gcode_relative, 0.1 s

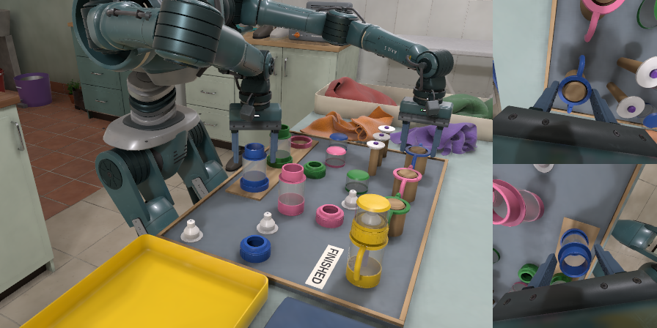R 290 -81 889, -1 -1 -100, -87 -50 1, 72. L 607 182 872, 0 0 -100, -100 0 0, 59. Base. Camera 692 -854 1291, -43 79 -43, 88 48 0

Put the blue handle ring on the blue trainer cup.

T1 G91 G1 X0.2 Y-0.5 Z9.2
T2 G91 G1 X0.0 Y-0.1 Z9.0 A0.0 B0.0 C0.0 S53.8
